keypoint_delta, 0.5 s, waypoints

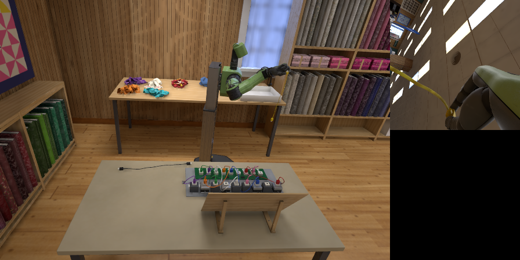R 605 351 1487, -9 -13 -99, 85 -53 -1, 3, tips 15 33 124, 16 57 125, 7 45 63, -10 43 56. Base. Camera 1801, 3 47 88, 100 -6 0

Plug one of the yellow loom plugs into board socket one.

R526587478541618518526615509t501512497i502488496m500500500r500500500 B501500500
